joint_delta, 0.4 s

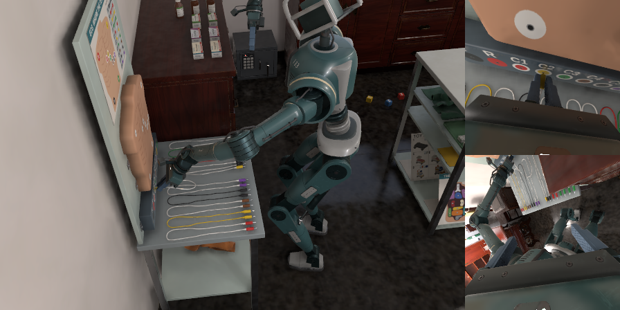R joints -25 132 52 119 -22 60 -143, 324 -88 1178, -5 60 -80, 17 -79 -59, 110. L joints 89 58 -124 86 36 -37 -92, 588 432 812, 64 23 -74, 34 -94 0, 10. Torso joints 376. Base. Camera -22 1460 2028, 21 -71 -68, -97 -24 -4

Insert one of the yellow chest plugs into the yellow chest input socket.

R498502500498500500499500 L497484501467514513489490 B500500500
